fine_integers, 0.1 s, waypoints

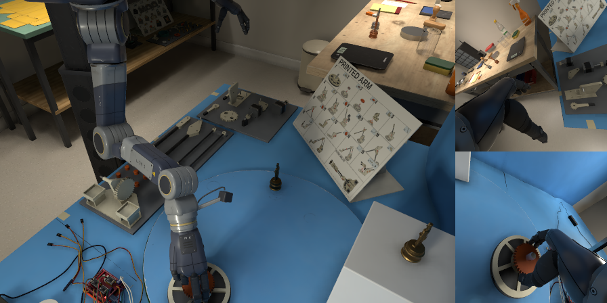R 368 -604 60, -1 -6 -100, 36 -93 5, 69, tips 15 6 124, 24 90 125, 6 90 125, -10 43 56, -22 42 50. L 317 393 252, 0 0 -100, -100 0 0, 96, tips 15 12 123, 21 -106 124, 4 -106 125, -13 -107 122, -28 -104 102. Base. Camera 500 -1022 816, -11 75 -65, 99 14 -1
36780,-60427,6033,30301,5674,-251,6864,1479,639,12442,2424,9009,12544,612,8997,12535,-996,4306,5568,-2195,4191,5048,31672,39251,25175,-22187,22191,10,9600,1503,1198,12309,2111,-10565,12424,399,-10619,12530,-1256,-10691,12154,-2815,-10437,10222,0,0,0

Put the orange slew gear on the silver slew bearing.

36747,-60378,5841,30300,5678,-279,7858,1476,116,12446,2420,9526,12547,623,9417,12543,-1028,4246,5585,-2126,4105,5089,31672,39247,25189,-22203,22233,33,9600,1502,1196,12309,2112,-10563,12425,399,-10616,12531,-1257,-10692,12153,-2816,-10435,10223,46,-98,11
